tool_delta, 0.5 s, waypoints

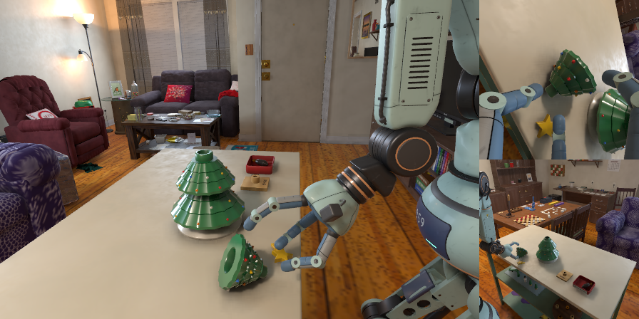R 58 311 414, -74 67 -3, -39 -38 84, 72, tips 0 -32 146, 59 34 146, -28 16 146. Base. Camera 1176, -1 34 94, 100 3 0

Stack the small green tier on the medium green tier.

R500500500500500500502t500506500i514508497m505497500 B501500500
